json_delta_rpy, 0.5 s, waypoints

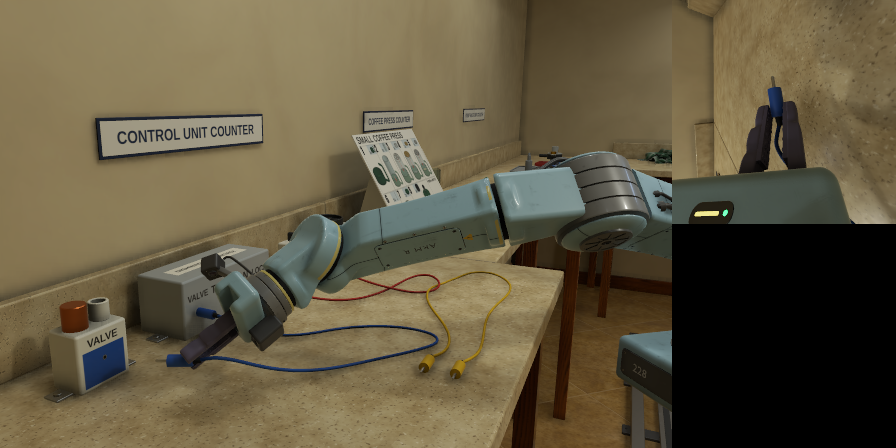R 893 73 59, 82 29 -49, -15 -72 -68, 12. Camera 867 686 336, -21 -95 -21, -98 22 0

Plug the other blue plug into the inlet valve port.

{"arm": {"position": {"x": 39.5, "y": -22.9, "z": -18.2}, "rotation": {"roll": 25.3, "pitch": -4.8, "yaw": -23.8}, "grip": 0.00}}
